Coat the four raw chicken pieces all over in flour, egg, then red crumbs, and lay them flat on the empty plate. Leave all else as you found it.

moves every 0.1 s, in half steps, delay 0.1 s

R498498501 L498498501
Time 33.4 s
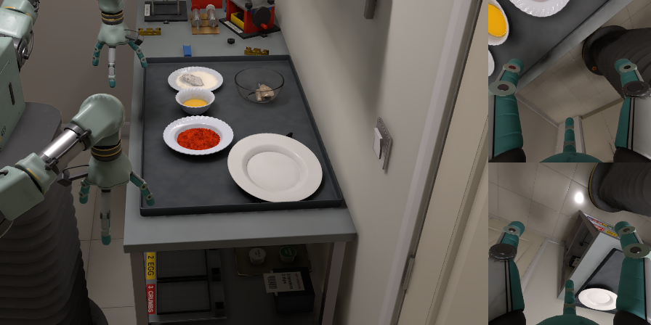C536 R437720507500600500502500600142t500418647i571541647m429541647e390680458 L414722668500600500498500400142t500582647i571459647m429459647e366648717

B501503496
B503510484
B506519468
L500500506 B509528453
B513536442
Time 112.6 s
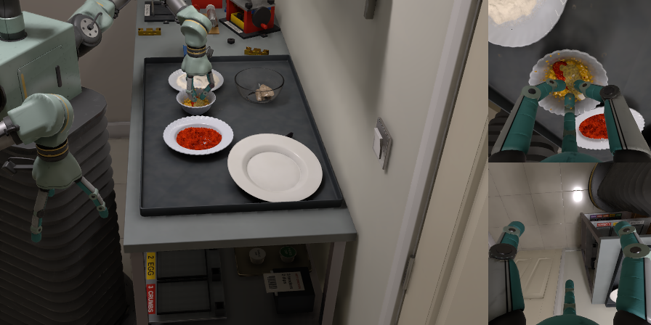C536 R411720506500600500546500589142t500418647i571541647m429541647e347680482 L470763702500600500600500507015t500516647i513492646m486492646e424681751

hold
hold
hold
hold
hold
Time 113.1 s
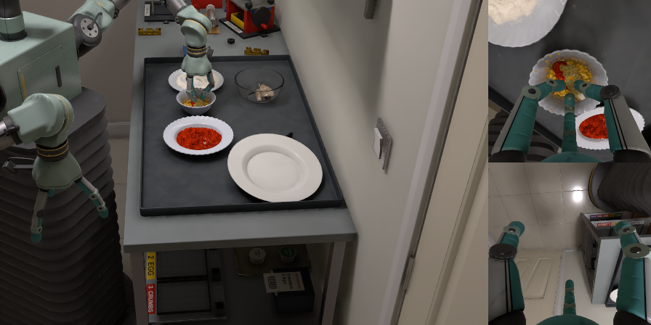C536 R411720506500600500546500589142t500418647i571541647m429541647e347680482 L470763702500600500600500507015t500516647i513492646m486492646e424681751

L497502499t500499500
L499510496m501500500
L500520494
L502526493
L500524494
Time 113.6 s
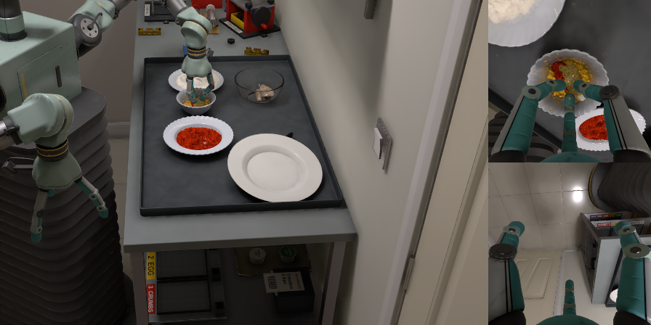C536 R411720506500600500546500589142t500418647i571541647m429541647e347680482 L470764702500600500600500506014t500515647i513492646m487492646e425682751

L500518494
L497510497
L494504500
L488500502i499500500
L486500503
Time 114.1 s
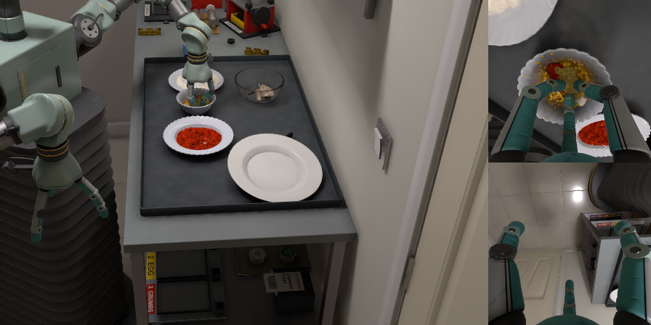C536 R411720506500600500546500589142t500418647i571541647m429541647e347680482 L470768701500600500600500506014t500515647i513492646m487492646e427684751

L489498504
L491496503m499500501
L495488504
L497480503t500504500i504498501m496498501
L499476503500502500500t500514499i511494500m488493500
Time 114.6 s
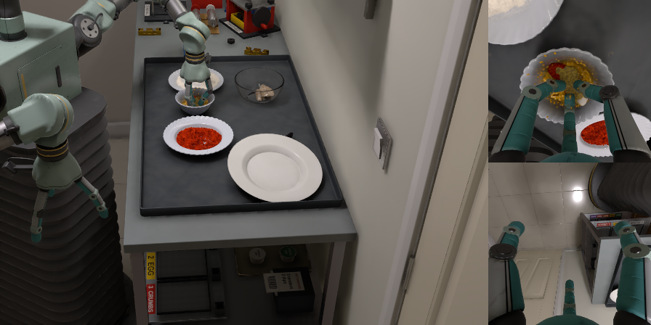C536 R411720506500600500546500589142t500418647i571541647m429541647e347680482 L469768701500600500600500507014t500515647i513492646m487492647e425683751

L499476503503506501500t500516500i514492500m486492500
L501482504509520503500
L502488506519536506500t500505500m495497499
L504494507527552510500
L504496507529558511500
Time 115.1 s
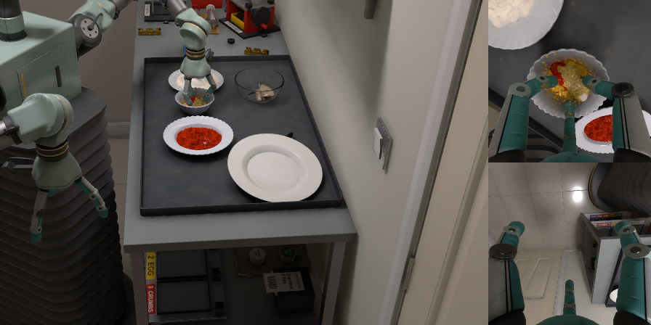C536 R411720506500600500546500589142t500418647i571541647m429541647e347680482 L469764702498600504600502498046t500531647i526485647m473485647e426682750

L504496507527552510500
L502496506520540508500
L499496504512524504500
hold
hold
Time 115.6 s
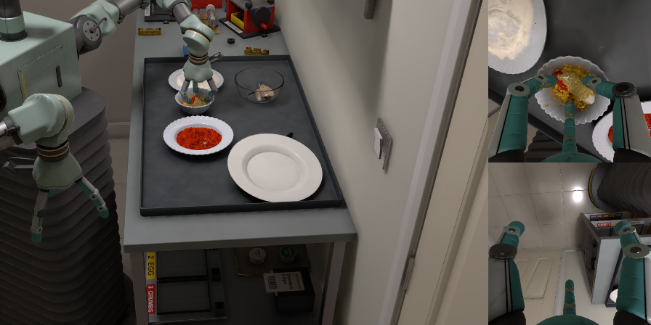C536 R411720506500600500546500589142t500418647i571541647m429541647e347680482 L470764704496598521594511467047t500532646i527484647m473485646e433689748

hold
hold
hold
hold
hold
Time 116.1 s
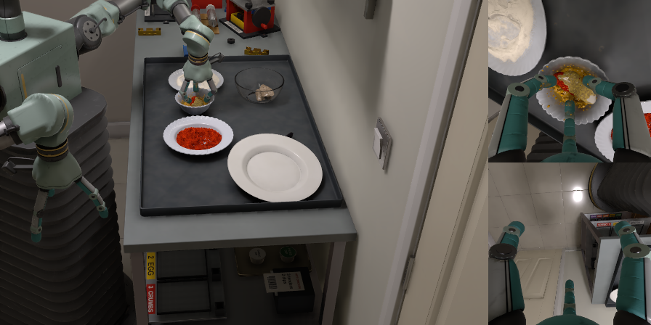C536 R411720506500600500546500589142t500418647i571541647m429541647e347680482 L470764704496597522593511465047t500532646i527484647m473485646e434690748

hold
hold
hold
hold
hold
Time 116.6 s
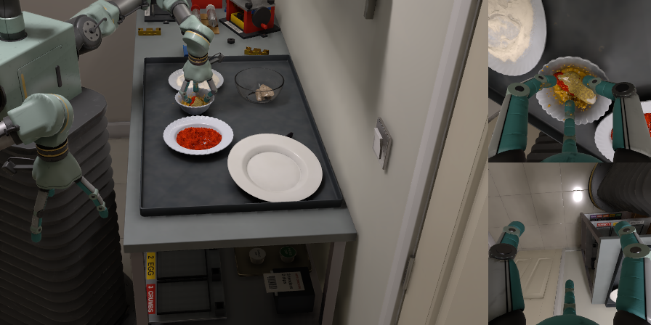C536 R411720506500600500546500589142t500418647i571541647m429541647e347680482 L470764704496597522593511465047t500532646i527484647m473485646e434690748

hold
hold
hold
hold
hold
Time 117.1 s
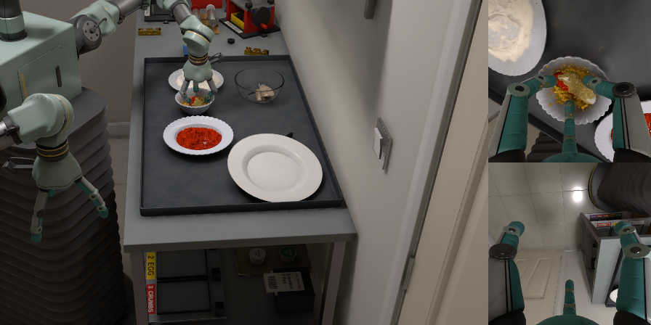C536 R411720506500600500546500589142t500418647i571541647m429541647e347680482 L470764704496597522593511465047t500532646i527484647m473485646e434690748

hold
L494500500
L492504501
L490510501
L491514503
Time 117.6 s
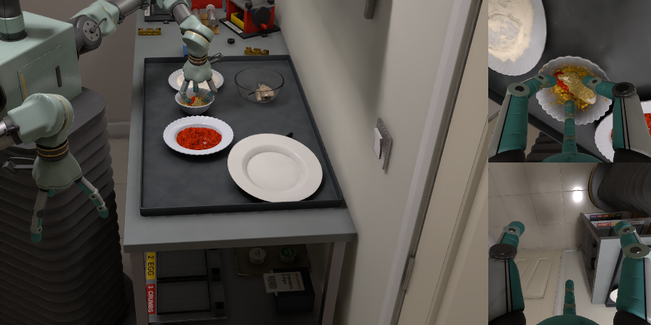C536 R411720506500600500546500589142t500418647i571541647m429541647e347680482 L470764704496597522593511465047t500532646i527484647m473485646e433690748

L494518502
L496520501
L498518501
L498514501
L498510501
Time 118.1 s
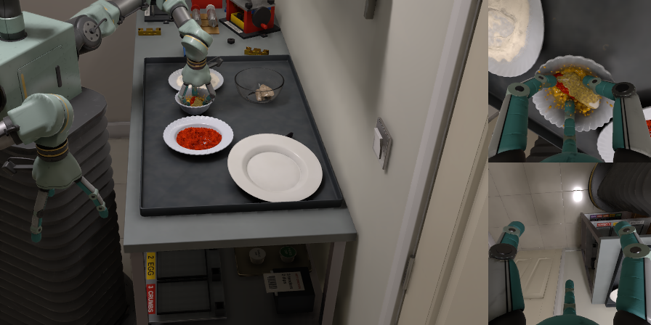C536 R411720506500600500546500589142t500418647i571541647m429541647e347680482 L469768704496597522593511465047t500532646i527484647m473485646e434690748

Lt500497500i497502500m503501500
L496508499502500499500t500489500i490506500m509505500
L496508501503500501500m509505500
L494508502504500501500t500498499i496502498m503502499
L494508502505500503500t500494498i491505496m508505497
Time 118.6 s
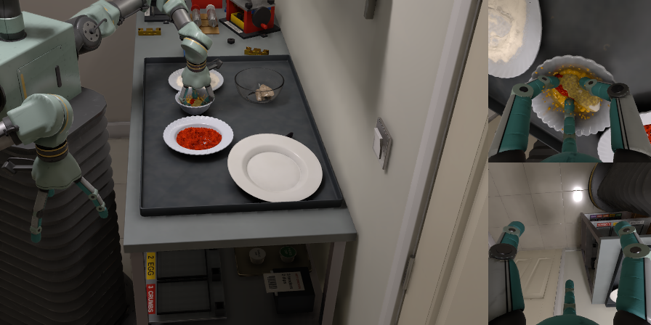C536 R411720506500600500546500589142t500418647i571541647m429541647e347680482 L469769704497597523593511466035t500525647i522487647m478487647e434692747

L492508503507500502500t500493498m508506497
L492508503
L493506504504500501500t500494498i493504498m506504498
hold
hold
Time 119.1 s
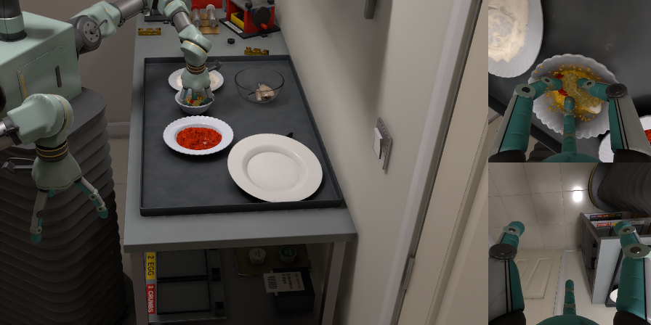C536 R411720506500600500546500589142t500418647i571541647m429541647e347680482 L468770704496596526593513466028t500523646i518489645m482489645e435694747

hold
hold
hold
hold
hold
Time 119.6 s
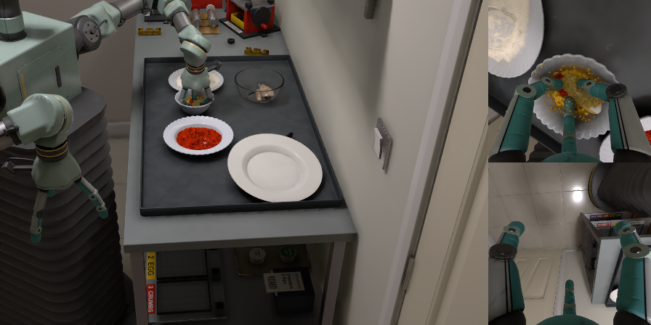C536 R411720506500600500546500589142t500418647i571541647m429541647e347680482 L468770704497596527593513466027t500523646i518490645m482489645e435694747

hold
hold
hold
hold
hold
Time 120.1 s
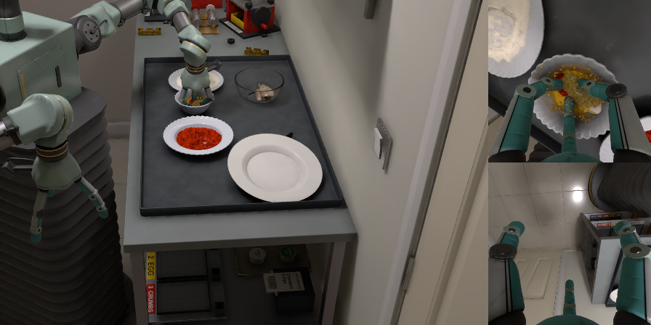C536 R411720506500600500546500589142t500418647i571541647m429541647e347680482 L468770704497596527593513466026t500522646i517490645m482489645e435694747

hold
hold
hold
hold
hold
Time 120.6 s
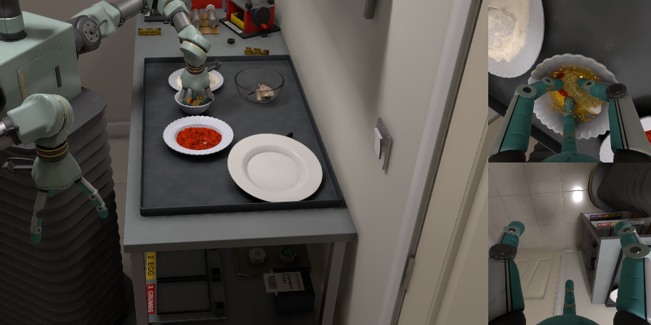C536 R411720506500600500546500589142t500418647i571541647m429541647e347680482 L468770704497596527593513466026t500522646i517490645m482489645e435694747

hold
hold
hold
hold
hold
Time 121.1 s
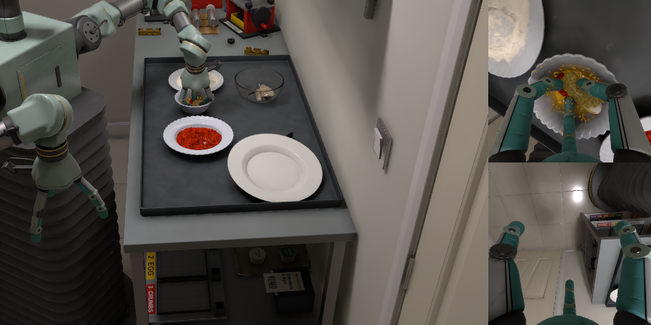C536 R411720506500600500546500589142t500418647i571541647m429541647e347680482 L468770704497596527593513466026t500522646i517490645m482489645e435694747

hold
hold
hold
L496500501
L496494501
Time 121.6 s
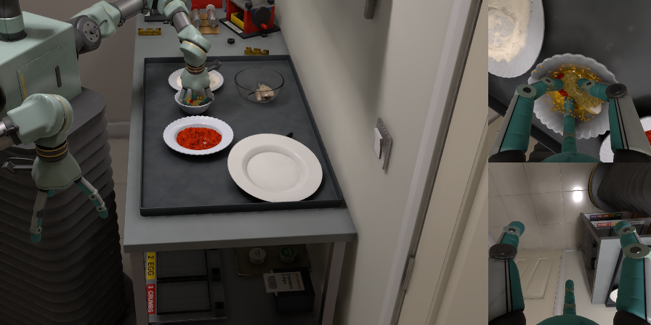C536 R411720506500600500546500589142t500418647i571541647m429541647e347680482 L468770705497596527593513466026t500522646i517490645m482489645e435694747

L497486499
L496476499
L496468499
L497464499i499501500m503503499
L497462497t500500501i502499501m500501500
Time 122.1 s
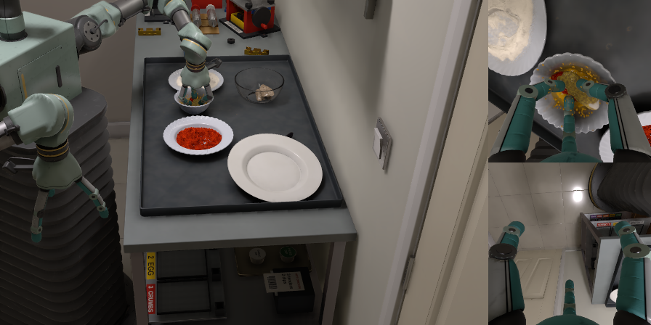C536 R411720506500600500546500589142t500418647i571541647m429541647e347680482 L468767704496596527593513466019t500519645i513492644m485490645e435693747

L497464497t500500501i501500501
L497470499t500501502i503498502m498499502
L497480499t500500501i500500501m500500501
Lt500501501i502499502m497498502
Lm499499501
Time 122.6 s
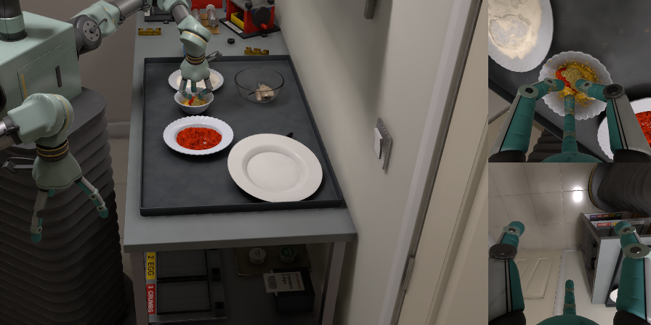C536 R411720506500600500546500589142t500418647i571541647m429541647e347680482 L468761704496596527593513466021t500519646i516491646m484491646e435691747

hold
hold
hold
hold
hold
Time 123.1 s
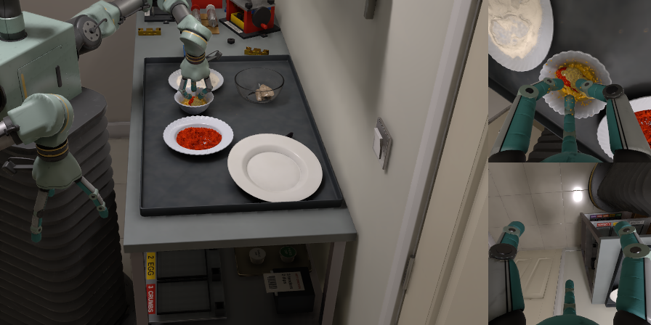C536 R411720506500600500546500589142t500418647i571541647m429541647e347680482 L468761704496596527593513466023t500520647i517490647m483490647e435691747

hold
hold
hold
hold
hold
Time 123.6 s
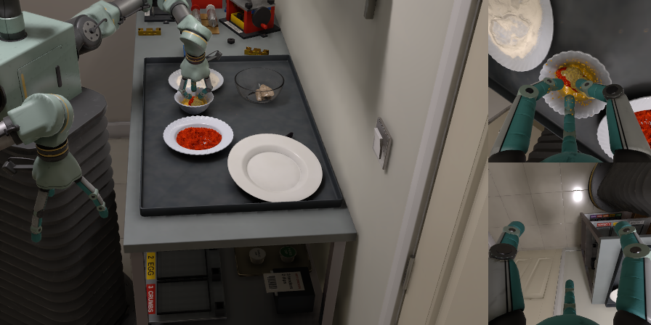C536 R411720506500600500546500589142t500418647i571541647m429541647e347680482 L468761704496596527593513466023t500520647i517490647m483490647e435691747

hold
hold
hold
hold
hold
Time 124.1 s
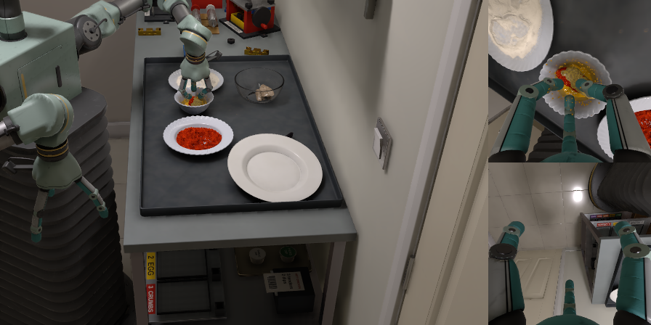C536 R411720506500600500546500589142t500418647i571541647m429541647e347680482 L468761704496596527593513466023t500520647i517490647m483490647e435691747

hold
hold
hold
hold
hold
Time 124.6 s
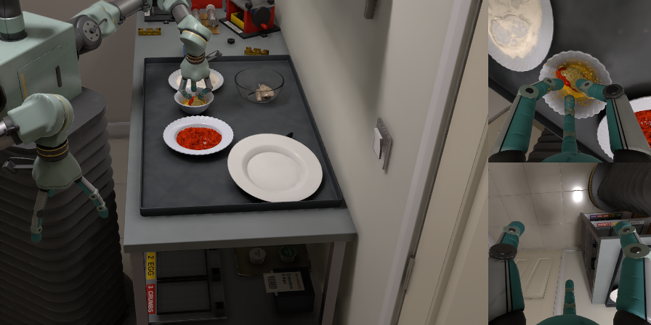C536 R411720506500600500546500589142t500418647i571541647m429541647e347680482 L468761704496596527593513466023t500520647i517490647m483490647e435691747

hold
hold
hold
hold
hold
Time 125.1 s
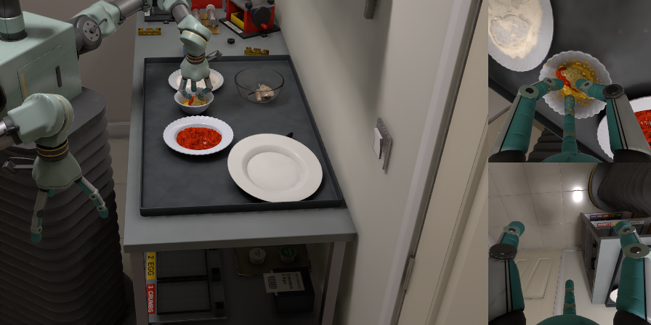C536 R411720506500600500546500589142t500418647i571541647m429541647e347680482 L468761704496596527593513466023t500520647i517490647m483490647e435691747

hold
hold
hold
hold
hold
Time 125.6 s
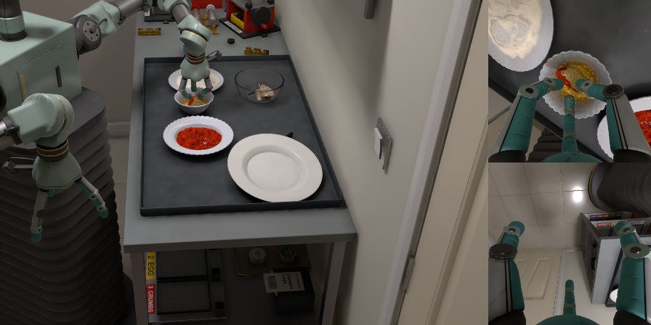C536 R411720506500600500546500589142t500418647i571541647m429541647e347680482 L468761704496596527593513466023t500520647i517490647m483490647e435691747

hold
hold
hold
hold
hold
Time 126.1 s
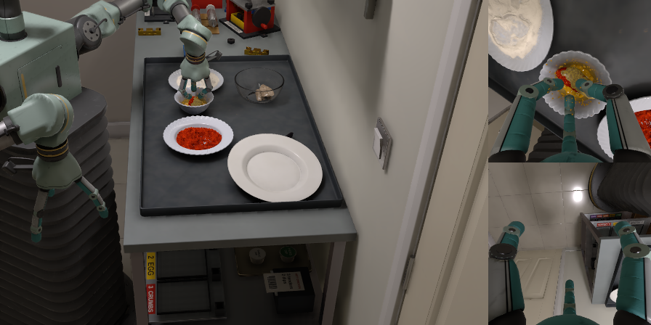C536 R411720506500600500546500589142t500418647i571541647m429541647e347680482 L468761704496596527593513466023t500520647i517490647m483490647e435691747

hold
hold
hold
hold
hold
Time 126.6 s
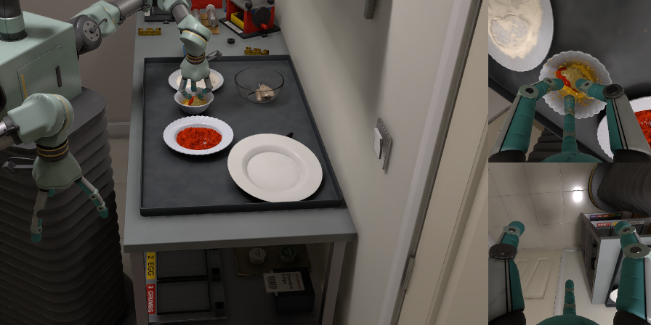C536 R411720506500600500546500589142t500418647i571541647m429541647e347680482 L468761704496596527593513466023t500520647i517490647m483490647e435691747

hold
hold
hold
hold
L498498501496508499500t500506500i506497500m495497500
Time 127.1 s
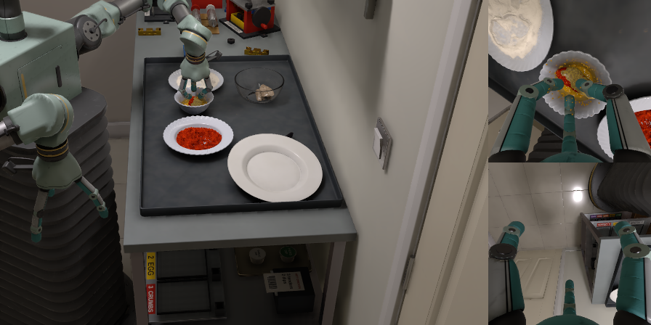C536 R411720506500600500546500589142t500418647i571541647m429541647e347680482 L468761704496596527593513466023t500520647i517490647m483490647e435691747

L498500501491518499500t500510500i509495500m491495500
L497502499485536499500t500509500
L497504499478552497500
L499504498473564496500
L499504498472568497500
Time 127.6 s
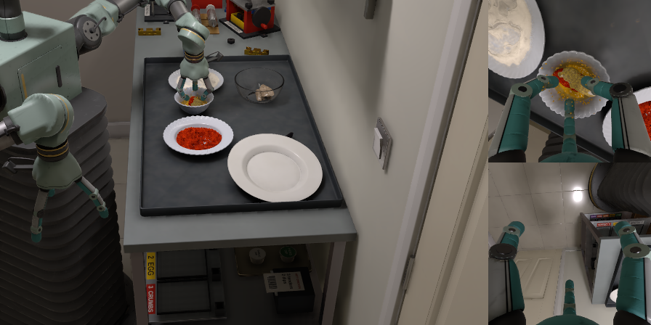C536 R411720506500600500546500589142t500418647i571541647m429541647e347680482 L468762703500598521586510451042t500529647i525486647m475485647e431686749

L499504498473562496500
L499506498478552497500
L499508498484536497500
L500512500491520499500
L500518500
